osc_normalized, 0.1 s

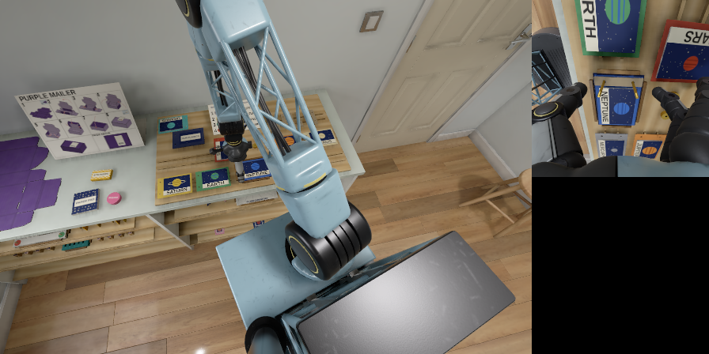R 542 40 67, 1 0 -100, 97 -26 1, 114, tips 0 -70 176, 30 122 159, 0 67 178, -30 122 159. Camera -2 175 940, 44 -21 -87, -44 -90 0

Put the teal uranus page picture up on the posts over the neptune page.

[0.000, 0.000, 0.000, 0.000, 0.000, 0.000, -0.51, 0.000, 0.000, 0.000, 0.000, 0.000, 0.000, 0.000, 0.000, 0.000, 0.000, 0.000, 0.000]
